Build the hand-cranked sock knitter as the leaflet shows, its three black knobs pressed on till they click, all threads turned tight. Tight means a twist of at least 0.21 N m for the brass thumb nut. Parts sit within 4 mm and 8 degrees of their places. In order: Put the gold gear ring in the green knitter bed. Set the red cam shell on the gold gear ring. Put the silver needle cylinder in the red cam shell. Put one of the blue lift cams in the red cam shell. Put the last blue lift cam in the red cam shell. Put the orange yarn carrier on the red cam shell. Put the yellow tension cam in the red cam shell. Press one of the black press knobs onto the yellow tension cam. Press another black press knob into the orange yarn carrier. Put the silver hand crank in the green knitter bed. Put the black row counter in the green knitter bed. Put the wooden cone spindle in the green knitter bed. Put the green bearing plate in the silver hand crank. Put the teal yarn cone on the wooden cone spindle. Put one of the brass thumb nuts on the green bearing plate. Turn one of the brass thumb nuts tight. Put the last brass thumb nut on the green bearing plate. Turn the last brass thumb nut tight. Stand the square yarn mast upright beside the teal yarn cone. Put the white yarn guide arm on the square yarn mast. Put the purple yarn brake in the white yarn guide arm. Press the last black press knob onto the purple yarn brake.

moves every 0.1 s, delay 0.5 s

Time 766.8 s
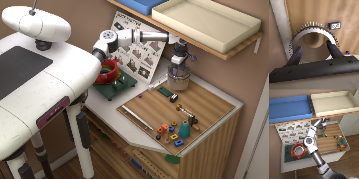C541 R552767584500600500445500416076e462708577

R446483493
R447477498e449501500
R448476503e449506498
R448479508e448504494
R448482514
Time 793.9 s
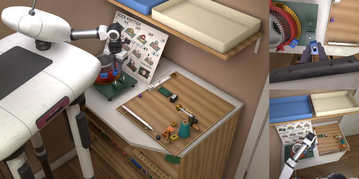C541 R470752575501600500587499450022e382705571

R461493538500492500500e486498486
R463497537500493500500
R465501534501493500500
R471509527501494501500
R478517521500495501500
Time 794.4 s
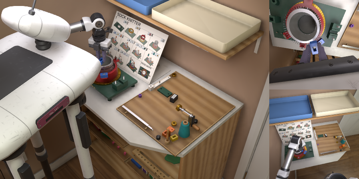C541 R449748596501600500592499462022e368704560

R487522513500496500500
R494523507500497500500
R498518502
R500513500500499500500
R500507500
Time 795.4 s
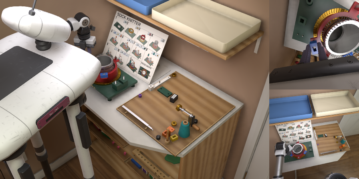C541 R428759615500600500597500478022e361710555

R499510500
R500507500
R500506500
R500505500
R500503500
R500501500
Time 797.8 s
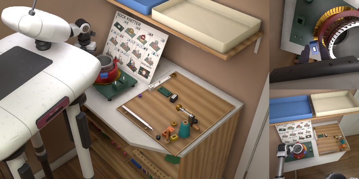C541 R427768615500600500597500478030e360715555

R500480500500503500500
R500477500500506500500
R501475498500508500500
R504474495500509500505
R510475489500511500500
R517477481500514500500
R525484470500517500500
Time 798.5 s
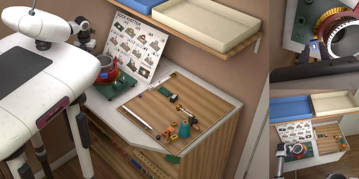C541 R427763615500600500597500476030e360712555

R531492462500518500500
R535500458499519500500e508502509
R536504458499520500500
R537506458500520500500
R536506458500520500500
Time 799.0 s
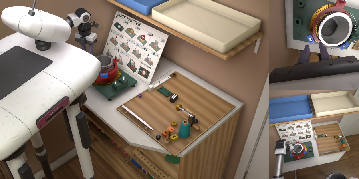C541 R431750610500600500591500458035e361706555

R536506457500520500500
R536506457499520500500
R536506458499519500500
R536505458499519500500
R537505458500520499500
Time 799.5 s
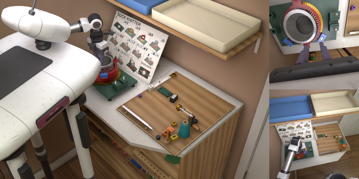C541 R450749590500600500571500430035e366705559

R536505458500520499500
R536506458500520500500
R536506457499520500500e553499518
R537506458499520500500e558499515
R537505458499520499500e559499511
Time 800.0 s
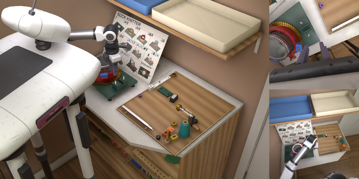C541 R470752568499600500541500409035e380704570

R536505458500520499500
R536505458500519500500
R537505458500519500500
R537505458499520499500
R536506458499520499500
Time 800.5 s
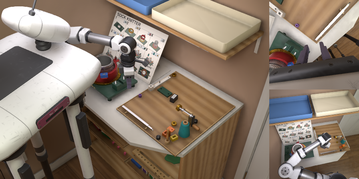C541 R490755546500600500505500400035e407702580

R536506458500520500500
R536506458500520500500
R536506459500519499500
R531508463499517499500
R526511470499515500500
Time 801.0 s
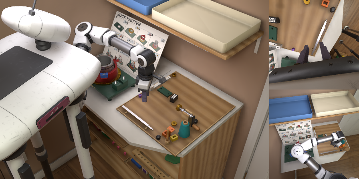C541 R510758524500600500470500405035e440700581

R518514480500512500500
R511514488500508499500
R505509494500504499500
hold
hold
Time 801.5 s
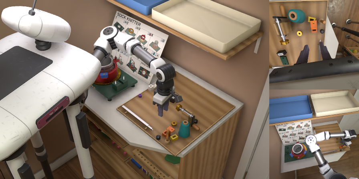C541 R529761502500600500439500421035e470701571

hold
R500516501
R500531501e503518503
R499534500500501500500
R499528500
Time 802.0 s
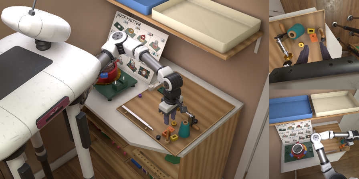C541 R535766496500600500429500430035e478705567

R500520500
R500515500
R500510500
R500506500
R500503500
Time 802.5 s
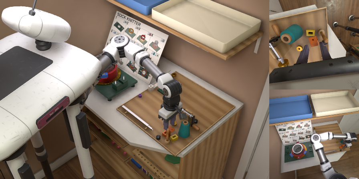C541 R534778496500600500428500430035e479710567

hold
hold
R500500500499500500466
hold
hold
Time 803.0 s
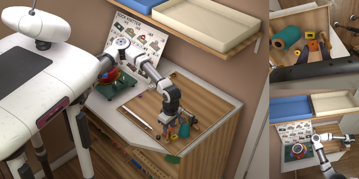C541 R534784497500600500428500430035e480713568

hold
hold
hold
hold
hold
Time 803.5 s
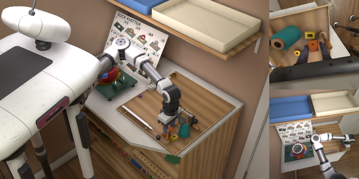C541 R534784497500600499428500430035e479714568

R500494501500501500500
R499487502500503500500
R496482507500505500500
R493480514501507500500
R487480524500510500500
R482481533500513500500
R479483541500515500500
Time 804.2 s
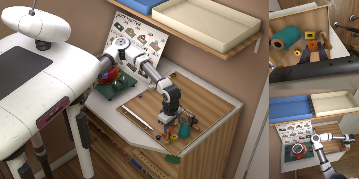C541 R534783497500600499428500431024e479714568

R477484544500516501500
R475486546500516501500
R475487546500516500500
R475487547501516500500
R476486546501516501500
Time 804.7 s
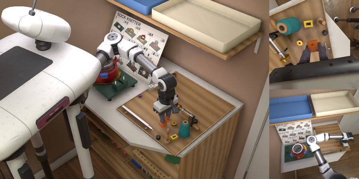C541 R529773506501600499418500442024e468709574

R476487546500516501500
R476487546500516500500
R475487547500516500500
R475486546500517500500
R476486546500517501500e459499497
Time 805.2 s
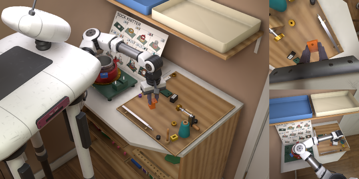C541 R516766530501600500405501469024e442710583

R476487546501516501500e463489493
R476487546501516500500e465491492
R476487546500516500500e466485489
R476486547500517500500e472489490
R476486547500517500500e475487489
